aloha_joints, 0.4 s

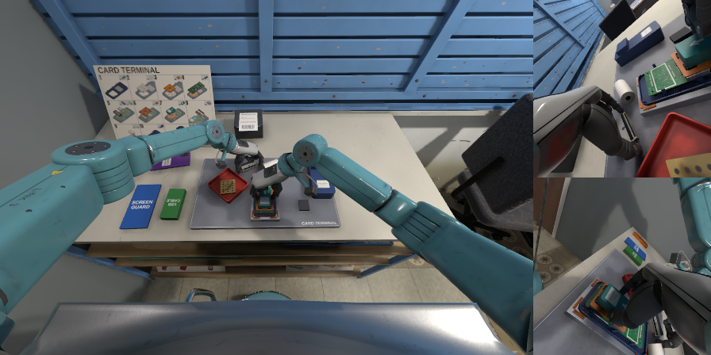R joints 44 17 -54 88 66 -70 -41, 426 6 70, 0 2 -100, 0 100 2, 19, tips 16 23 124, 16 70 125, 6 45 63. L joints 72 15 -95 47 110 -37 -48, 581 63 27, 1 -1 -100, -44 90 -1, 45, tips 15 -5 125, 15 -88 125, 6 -43 74. Torso joints 372. Base. Head 0 54. Camera 120 0 598, 58 0 -81, 0 -100 0
[1.249, 0.257, -1.657, 0.820, 1.916, -0.641, -0.835, 0.47, 0.015, -0.005, 0.125, 0.015, -0.088, 0.125, 0.006, -0.043, 0.074, 0.776, 0.300, -0.945, 1.541, 1.151, -1.219, -0.718, 0.20, 0.016, 0.023, 0.124, 0.016, 0.070, 0.125, 0.006, 0.045, 0.063, 0.372, 0.000, 0.000, 0.000, 0.001, 0.949]

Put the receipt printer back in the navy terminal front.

[1.248, 0.256, -1.655, 0.817, 1.918, -0.642, -0.838, 0.32, 0.015, -0.013, 0.125, 0.015, -0.079, 0.125, 0.006, -0.043, 0.074, 0.776, 0.300, -0.945, 1.540, 1.152, -1.219, -0.718, 0.23, 0.016, 0.021, 0.124, 0.015, 0.072, 0.125, 0.006, 0.045, 0.063, 0.372, 0.000, 0.000, 0.000, 0.001, 0.949]
